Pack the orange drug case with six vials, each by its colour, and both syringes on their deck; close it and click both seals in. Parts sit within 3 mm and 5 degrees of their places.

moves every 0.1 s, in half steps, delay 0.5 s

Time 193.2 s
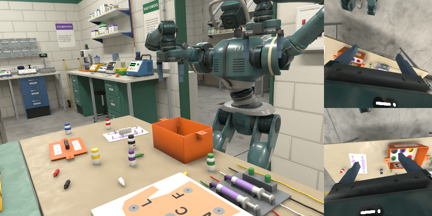C513 R503533514500600499569500428110e486489587 L588514482500600500570500428110e663466487

hold
B504499503
B515495510
B530490519
B543486528
B551484533
B555484536
B553484535
B546486531
B536488524
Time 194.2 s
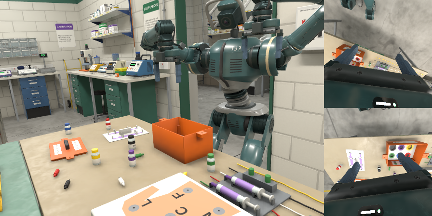C513 R498533507500600499572500431110e480489581 L584513477499600500572500431110e660466486

B522493515
B508498506
hold
hold
hold
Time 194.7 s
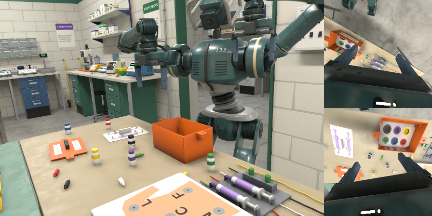C513 R482533478500600500581500441110e453489547 L571514461500600500581500441110e645466479

hold
hold
hold
R482512522500502500460
R462526545500506500460
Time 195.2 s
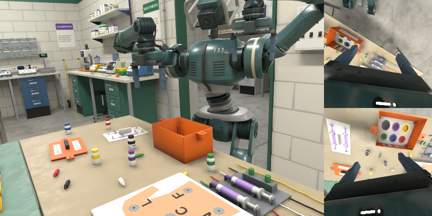C513 R482533477500600499581500442110e452489545 L571514460500600500582500442110e644466479

R447536562500510500460
R442538570500510500500
R438540573501510498500
R437540574501510498460
R437542574502510501460e470524585
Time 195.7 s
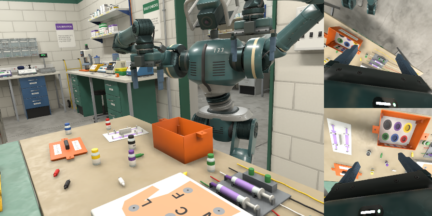C513 R479535480500600499580500441110e450489546 L571514460500600500582500442110e644466479

R437542574502510501460e479520583
R437540574502510501460
R438540573500510500461
R438540573500510500500
R437542574500512500500
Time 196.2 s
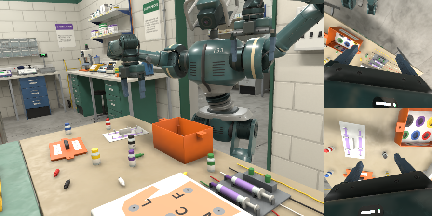C513 R463546499500600499574499433085e438497567 L571514460500600500582500442110e644466479

R437540574502512501500
R438540573503510499500
R438542573501510498500
R438542573500510500500
R440538569500510500500
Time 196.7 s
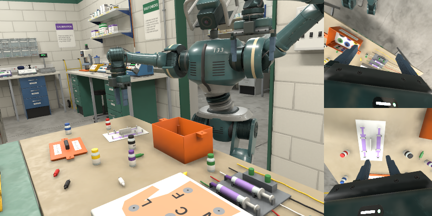C513 R445557519500600499567499426040e434505591 L571514460500600500582500442110e644466479

R446534563502510501500
R459528550
R471520534500504500500
R484508519
R494502506
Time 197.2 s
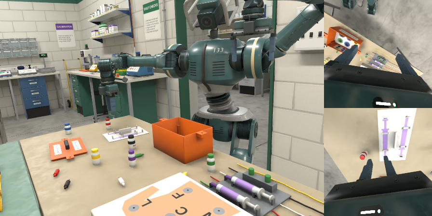C513 R428569539501600500560499420033e437513612 L571514460500600500582500442110e644466479

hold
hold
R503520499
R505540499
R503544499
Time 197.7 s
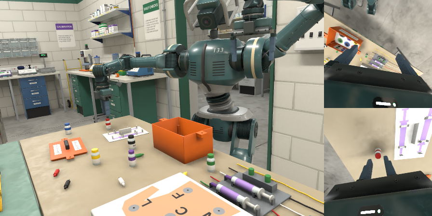C513 R420574550500600500556500417033e441515622 L571514460500600500582500442110e644466479

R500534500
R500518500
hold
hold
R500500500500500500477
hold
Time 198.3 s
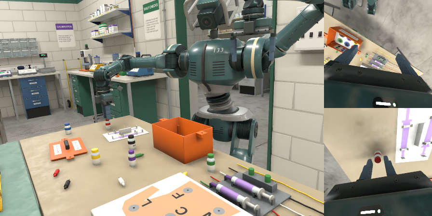C513 R420581549501600500556500417033e440516621 L571514460500600500582500442110e644466479

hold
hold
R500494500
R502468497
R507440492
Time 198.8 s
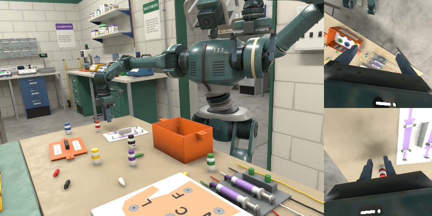C513 R420583549500600500556500417027e440517621 L571514460500600500582500442110e644466479

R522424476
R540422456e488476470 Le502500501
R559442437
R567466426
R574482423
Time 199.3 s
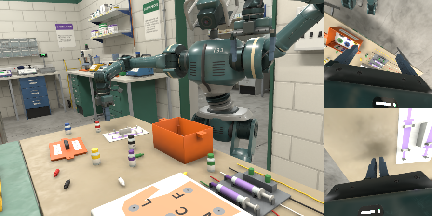C513 R420580549500600500556500417009e440516621 L571514460500600500582500442110e644466479

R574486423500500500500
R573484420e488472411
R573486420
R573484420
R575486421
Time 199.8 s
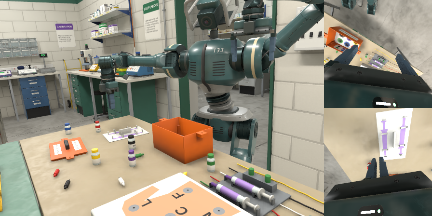C513 R433563536500600500556500417009e437511611 L571514460500600500582500442110e644466479

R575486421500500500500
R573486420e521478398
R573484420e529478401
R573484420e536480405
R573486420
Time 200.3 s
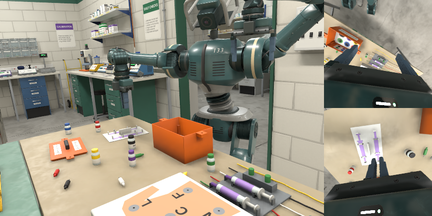C513 R455559512500600500556500417009e434504581 L571514460500600500582500442110e644466479

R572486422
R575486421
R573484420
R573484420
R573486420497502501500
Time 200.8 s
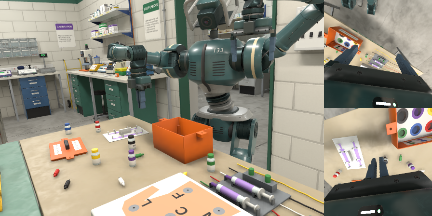C513 R475555490500600501556500417009e443498554 L571514460500600500582500442110e644466479

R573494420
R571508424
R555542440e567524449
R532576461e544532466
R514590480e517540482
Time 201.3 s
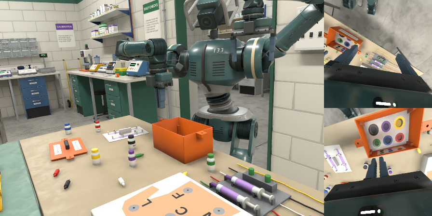C513 R494551470500600501556500417009e456497535 L571514460500600500582500442110e644466479

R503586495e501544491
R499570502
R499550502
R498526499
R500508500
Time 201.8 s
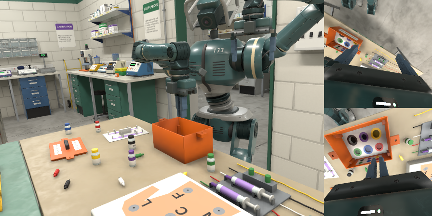C513 R510559453500600500555500416009e476502520 L571514460500600500582500442110e644466479

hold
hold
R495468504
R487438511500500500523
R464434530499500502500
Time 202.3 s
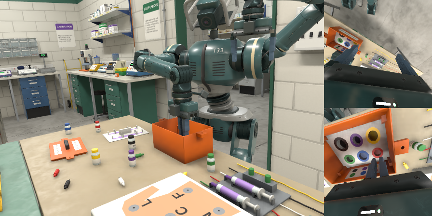C513 R511575452500600500555500416009e476510518 L571514460500600500582500442110e644466479

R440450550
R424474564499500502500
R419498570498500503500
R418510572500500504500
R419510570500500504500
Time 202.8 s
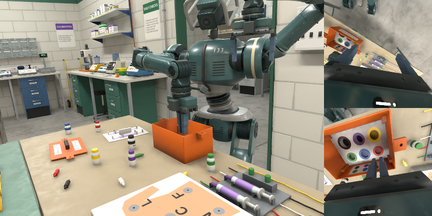C513 R509567454500600499555500417015e471504522 L571514460500600500582500442110e644466479

R419510570
R419512573499500502500e445498584
R418512572498500503500
R419512570
R418512572500500504500
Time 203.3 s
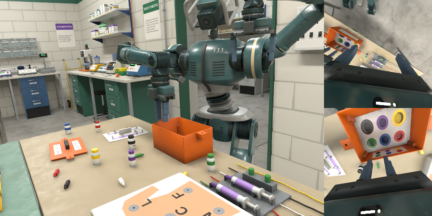C513 R490563470497600497555500417032e454501536 L571514460500600500582500442110e644466479

R419510570500500504500
R419510570498500503500
R419512570498500503500
R419512570498500503500e491510593
R419510570498500503500e498510590
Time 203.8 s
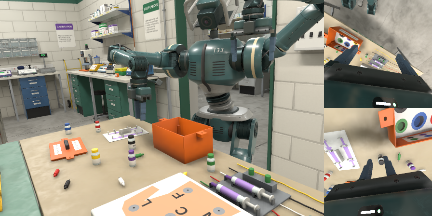C513 R465566492494600495555499417032e437503565 L571514460500600500582500442110e644466479

R420510571500500504500e503514585
R419510570500500504500
R417510569498500503500
R419512570498500503500
R422510568498500503500
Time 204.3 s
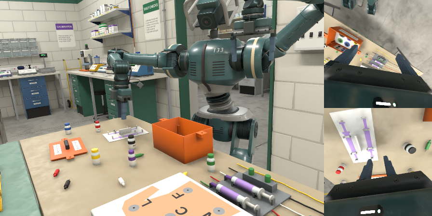C513 R445569510491599493555499417032e434506586 L571514460500600500582500442110e644466479

R428508562498500503500
R442508550
R462506533501500503500
R481502517
hold
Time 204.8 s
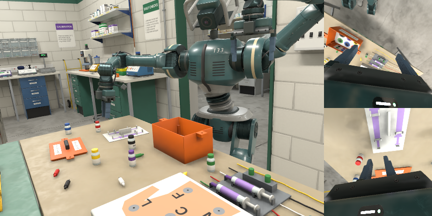C513 R420572531488599491556500417032e437512612 L571514460500600500582500442110e644466479

R500500500
hold
R501504498
R501520498
R502538501
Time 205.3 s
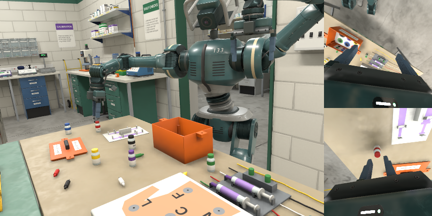C513 R409574541486598490556500417032e439514618 L571514460500600500582500442110e644466479

R502542501
R500534500
R500518500
R500506500
hold
R500500500500500500477
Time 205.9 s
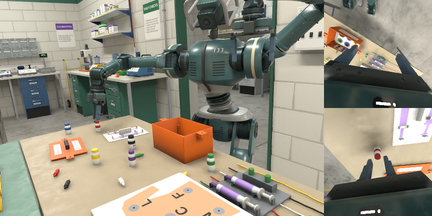C513 R409579541486599491556500417032e439515617 L571514460500600500582500442110e644466479

hold
hold
hold
hold
hold
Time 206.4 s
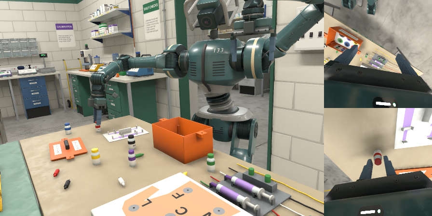C513 R409583541485598491556500417032e438515616 L571514460500600500582500442110e644466479

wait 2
R503468499
R509434493
R526418476e498482492
R545424459500498500500e493472477
R563446445500496500500
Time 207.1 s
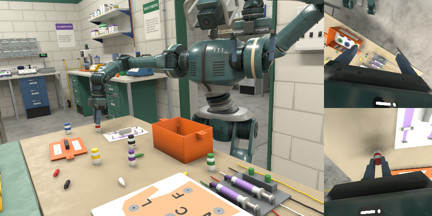C513 R409583541485598491556500417018e439515616 L571514460500600500582500442110e644466479

R578466432500496500500
R582480428500496500500
R582486428500496500500
R581486430501496498500
R584486429501496498500e494472420
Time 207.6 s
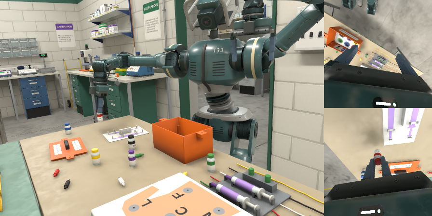C513 R416566534485598490556500417018e438512615 L571514460500600500582500442110e644466479

R584484426498496499500e501470412
R584484426498496499500e506474413
R582484428500496500500e512474409
R581486430500496500500
R581486427500496500500
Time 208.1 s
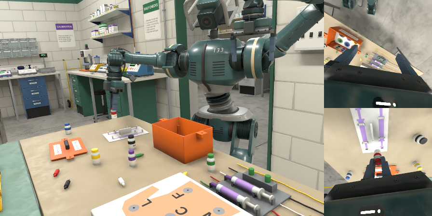C513 R441560513486599490560501420018e434504592 L571514460500600500582500442110e644466479

R582486428498496499500
R584486426498494499500
R584484426
R582486428500496500500e558482411
R582486428499496502500
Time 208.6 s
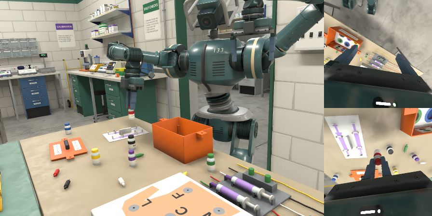C513 R464556493486599490563501422018e438497566 L571514460500600500582500442110e644466479

R582484428497496501500
R582486428498496499500
R582494428498496499500
R580506429500496500500
R563540445500496500500
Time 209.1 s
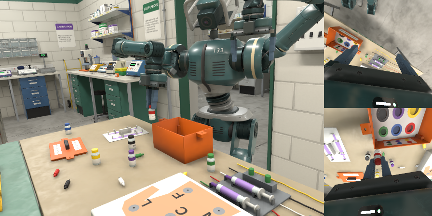C513 R487552473486598489566501425018e453493541 L571514460500600500582500442110e644466479

R542574465
R517590482497498501500
R503586495
R500570500
R500552500
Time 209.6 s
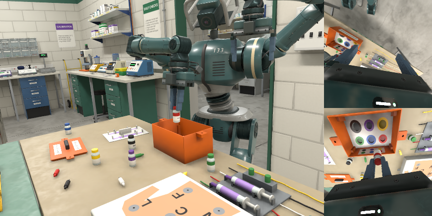C513 R508553455487599489568501427018e473496523 L571514460500600500582500442110e644466479

R500528500
hold
hold
hold
hold
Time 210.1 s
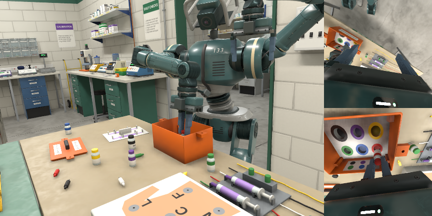C513 R511574452487598488569500428018e475507519 L571514460500600500582500442110e644466479

R499502502
R499506502
R500510500
R500512500
R500512500
R500512500
R500512500
R500510500
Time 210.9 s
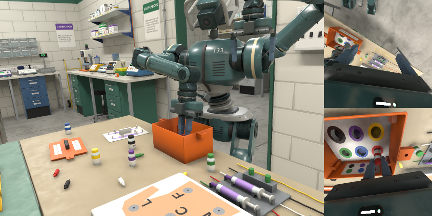C513 R511576453487598488569500427018e475508519 L571514460500600500582500442110e644466479

R500510500
R500512500
R500512500
hold
hold
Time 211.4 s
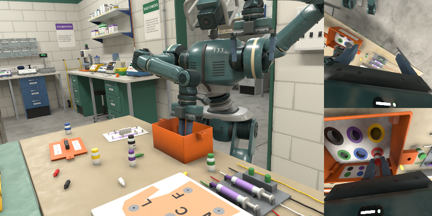C513 R511579453487598488569500427018e475510519 L571514460500600500582500442110e644466479

hold
R500500500500500500510
R500500500500500500508
hold
hold
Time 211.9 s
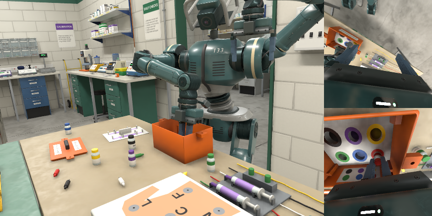C513 R511582453487598488569500427018e475511519 L571514460500600500582500442110e644466479

R500488500
R500458500
R493430503500500500510
R478412513500502500500
R459416527500504500500
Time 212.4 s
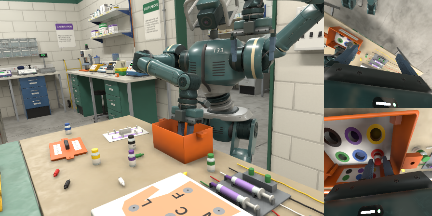C513 R511582453487598488569500427026e475511519 L571514460500600500582500442110e644466479

R433442542500508500500e444456548
R417472553501510498500
R410496558501510498500
R408508557502510501500
R407510559502510501500
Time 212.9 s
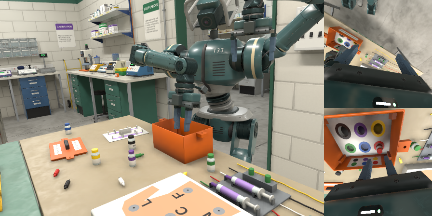C513 R506564455487598488568500427036e470501523 L571514460500600500582500442110e644466479

R407510559500510500500
R407512559500510500500
R407512559502510501500
R407510559502510501500
R408510557500510500500e468506574
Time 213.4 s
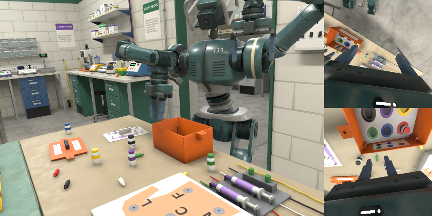C513 R482561471486598489561500421036e451498541 L571514460500600500582500442110e644466479

R407512559501510498500e472508574
R410510558500510500500e478510573
R407510559502510501500e481512570
R408510557502510501500e486512566
R408512557500510500500e490514564
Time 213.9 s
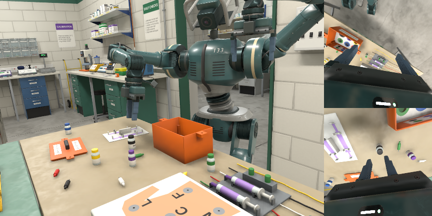C513 R456564487485598490553499415036e439501562 L571514460500600500582500442110e644466479

R407512559500510500500e494514561
R407510559500510500500
R408510557500510500500
R407510559502510501500
R408510557501510503500
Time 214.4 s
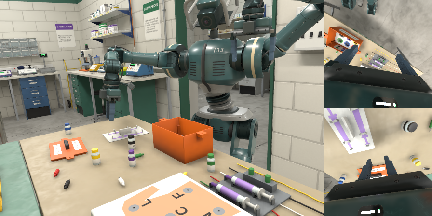C513 R431567503485599492545500411036e434504581 L571514460500600500582500442110e644466479

R407510559499510502500
R408510557500510500500
R408510557500510500500e502502513
R409510555500510500500
R413508553501510503500
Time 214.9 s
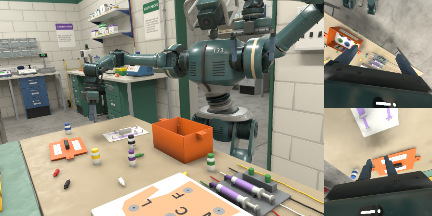C513 R408570517484599494537500407036e434507592 L571514460500600500582500442110e644466479

R425508548501508503500
R443506536500506500500
R461504523500504500500
hold
R496500502
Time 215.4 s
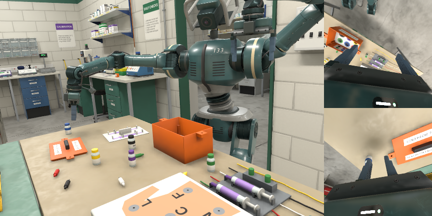C513 R382573533484599495528500404036e434510597 L571514460500600500582500442110e644466479

hold
hold
R502520501
R504538500
R504542500
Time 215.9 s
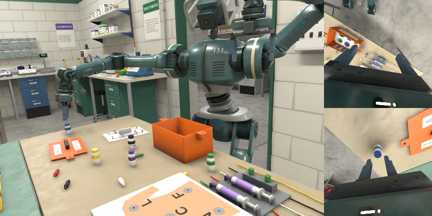C513 R371574540483599496524500403036e433512595 L571514460500600500582500442110e644466479

R502534501
R502520501
hold
hold
R500500500500502500477
hold
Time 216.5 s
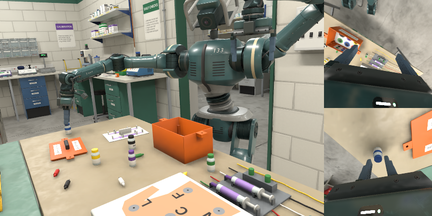C513 R372580540483599496524500403036e433514595 L571514460500600500582500442110e644466479

R500500500500500500500
hold
hold
hold
hold
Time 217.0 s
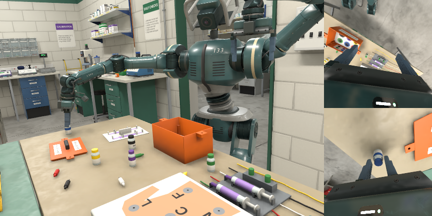C513 R372583541483598496523500403029e433515595 L571514460500600500582500442110e644466479

hold
R509472493
R523446486
R553450469
R580470455e503480514
R593478446
R595480447
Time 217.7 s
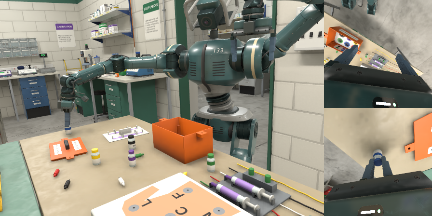C513 R373581540483598496524500403022e433514596 L571514460500600500582500442110e644466479

R596480445
R596480445
R595480442
R593480446e499480462
R595482447e501476456
